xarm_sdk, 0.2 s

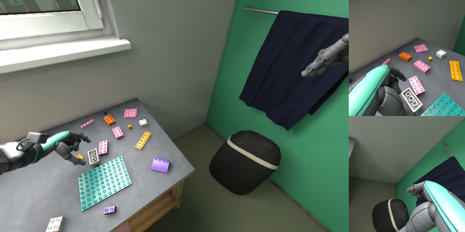R 396 -339 377, 0 0 -100, 100 0 0, 96, tips 15 -12 123, 21 106 124, 4 106 125, -13 107 122, -28 104 102. L 463 291 81, 8 -44 -89, -98 -18 0, 52, tips 15 -1 124, 15 -92 126, 6 -44 74, -10 -40 66, -21 -39 60. Base. Head -4 32. Camera 185 -6 515, 71 -6 -70, -7 -100 2
right.set_servo_cartesian([395.7, -339.0, 376.9, -179.9, -0.1, 89.9])
right.set_gripper_position(850)
right.move_thumb(14.9, -12.0, 123.1)
right.move_index(21.1, 105.6, 124.2)
right.move_middle(4.0, 106.3, 125.3)
right.move_ring(-12.5, 106.7, 121.6)
right.move_little(-28.2, 104.4, 102.2)
left.set_servo_cartesian([463.3, 291.2, 81.5, 179.8, -26.8, -79.6])
left.set_gripper_position(458)
left.move_thumb(14.5, -1.3, 124.4)
left.move_index(14.7, -92.5, 125.6)
left.move_middle(6.2, -43.5, 74.1)
left.move_ring(-9.8, -39.9, 66.3)
left.move_little(-21.0, -38.9, 59.9)
base.move(0.0, 0.0, 0.0)
head.move(-4.1, 31.9)

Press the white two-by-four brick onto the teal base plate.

right.set_servo_cartesian([395.8, -338.8, 376.8, -179.9, -0.1, 89.9])
left.set_servo_cartesian([469.9, 291.3, 73.5, 179.8, -33.4, -67.4])
left.set_gripper_position(455)
left.move_thumb(14.5, -2.2, 124.4)
left.move_index(14.8, -91.8, 125.5)
left.move_middle(6.2, -43.5, 74.2)
left.move_ring(-9.9, -39.8, 66.2)
left.move_little(-21.2, -39.3, 59.6)
base.move(0.0, -0.1, 0.0)
